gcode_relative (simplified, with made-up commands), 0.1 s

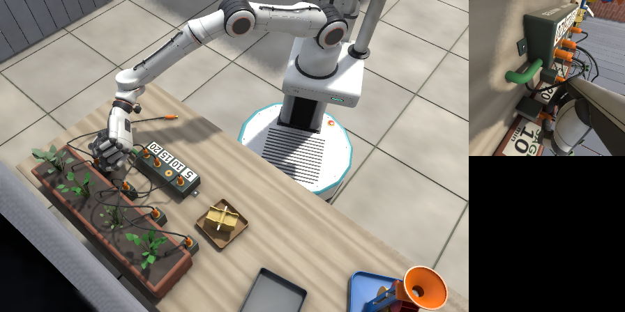R 706 -638 79, 71 -59 -39, 62 78 -8, 7, tips 23 46 154, 26 84 157, 9 63 90, -14 61 80, -31 59 73. Base. Camera 1199 -40 1086, -53 -13 -83, -26 96 1

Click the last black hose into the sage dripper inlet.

G91 G1 X-0.9 Y0.7 Z1.6 A0.0 B0.0 C0.0 S18.7
M100 (thumb) 0.1 2.3 -0.1
M100 (middle) -1.0 1.6 3.1
M100 (ring) 0.1 -1.6 5.9
M100 (little) 1.1 -1.7 4.6
